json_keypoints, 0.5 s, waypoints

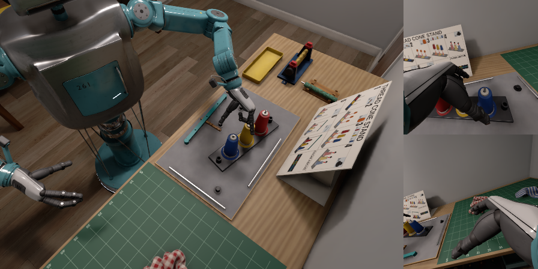R 448 -205 209, 10 86 -50, 99 -12 0, 96, tips 15 -12 123, 21 106 124, 4 106 125. L 555 327 156, 24 -43 -87, -88 -48 0, 72, tips 15 12 123, 15 -106 124, 6 -44 74. Base. Camera 878 -73 860, -44 33 -84, 59 81 1
{"right": {"points": [435.3, -308.1, 269.5, 390.2, -197.9, 209.5, 505.4, -212.1, 209.1], "thumb": [15.0, -12.0, 123.1], "index": [21.2, 105.6, 124.2], "middle": [4.1, 106.3, 125.3]}, "left": {"points": [526.8, 378.3, 260.3, 515.0, 305.1, 155.4, 595.6, 349.6, 155.6], "thumb": [14.9, 12.2, 122.9], "index": [15.0, -105.8, 123.6], "middle": [5.9, -44.0, 74.4]}, "base": [0.0, 0.0, 0.000]}

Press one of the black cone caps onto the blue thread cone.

{"right": {"points": [435.5, -308.2, 269.1, 390.4, -198.1, 209.1, 505.5, -212.2, 208.8]}, "left": {"points": [545.0, 349.4, 259.1, 539.9, 279.9, 154.2, 607.0, 316.9, 154.4], "thumb": [14.9, 1.8, 125.8], "index": [15.0, -91.2, 127.5], "middle": [5.9, -43.0, 72.4]}, "base": [-0.2, 0.5, 0.000]}
